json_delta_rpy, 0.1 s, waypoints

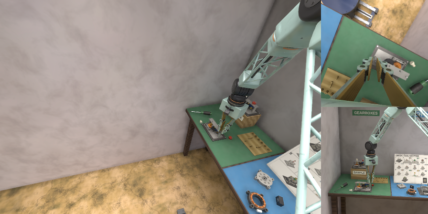R 774 192 921, 0 0 -100, 44 90 0, 14. Camera 53 255 1598, 66 41 -63, 53 -85 0

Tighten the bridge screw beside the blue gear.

{"arm": {"position": {"x": 3.4, "y": 2.2, "z": -4.0}, "rotation": {"roll": 0.1, "pitch": -0.4, "yaw": -0.7}}}
